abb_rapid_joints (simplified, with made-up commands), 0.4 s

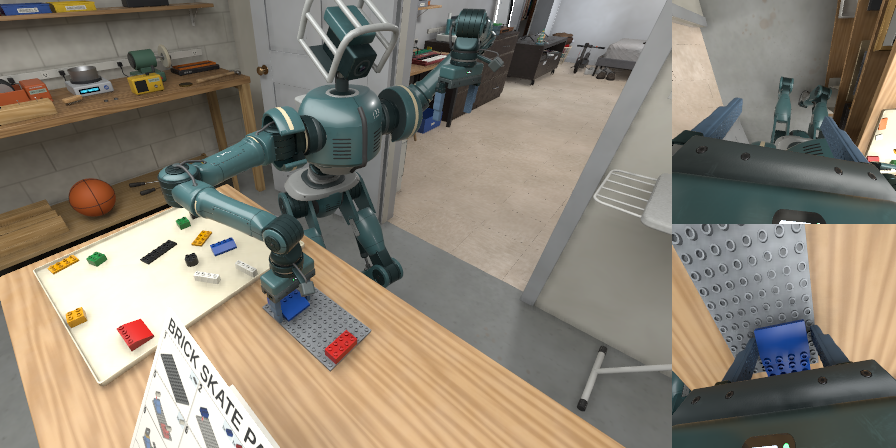R joints 90 72 -92 101 -90 88 14, 438 -389 23, 0 0 -100, 26 -97 0, 71. L joints -18 135 62 111 -37 100 -122, 296 192 320, 0 0 -100, 0 -100 0, 110. Torso joints 267. Base. Camera 913 -559 626, -68 41 -60, 52 85 0
T_ROB_R: MoveAbsJ [90.4,71.8,-92.4,100.8,-90.3,87.9,13.8], v10, fine, tool0;
T_ROB_R: g_MoveTo 71.1;
T_ROB_L: MoveAbsJ [-18.5,135.3,62.4,110.8,-36.8,100.2,-121.5], v10, fine, tool0;
T_ROB_L: g_MoveTo 110.0;
Set_torso [266.6];
Set_base [0.0,0.0,0.0];

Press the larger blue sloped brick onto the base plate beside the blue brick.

T_ROB_R: MoveAbsJ [90.8,71.9,-91.9,101.0,-90.0,88.9,13.9], v20, fine, tool0;
T_ROB_R: g_MoveTo 31.2;
Set_base [0.0,0.1,0.0];
